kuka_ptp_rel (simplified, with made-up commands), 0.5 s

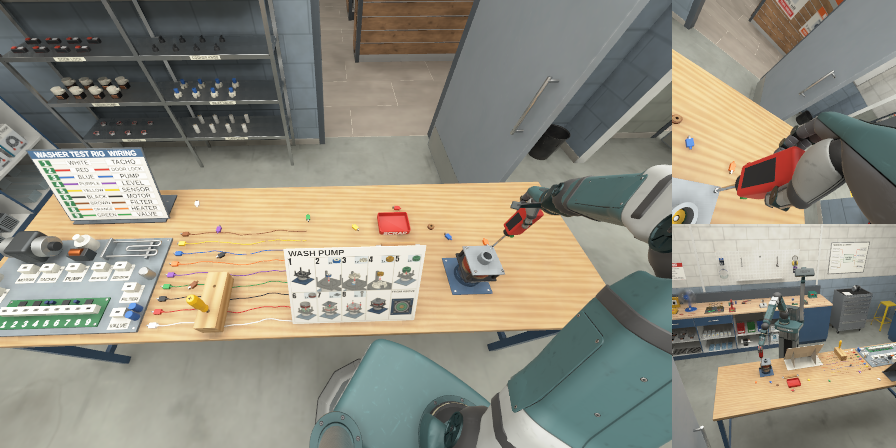R joints -1 28 104 9 -14, 655 15 327, 5 -14 -99, 98 20 2, 38, tips 8 20 126, 24 68 124, 5 77 125. Torso joints 825. Base. Head 35 56. Camera -4 214 915, 46 32 -83, 57 -82 0

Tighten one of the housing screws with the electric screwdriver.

PTP_REL {A1 0.02, A2 0.29, A3 -0.48, A4 0.37, A5 0.43}
GRIP(22.9)
